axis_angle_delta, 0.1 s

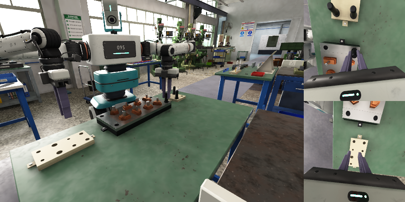R 380 -360 954, 0 0 -100, 99 17 0, 30. L 364 167 899, 0 0 -100, 91 42 0, 19. Base. Camera 966 -387 1184, -75 55 -36, 60 80 -2

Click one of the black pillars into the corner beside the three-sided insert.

right position: 0.0 0.0 0.0
left position: 0.0 0.0 0.2; gripper: 3.6
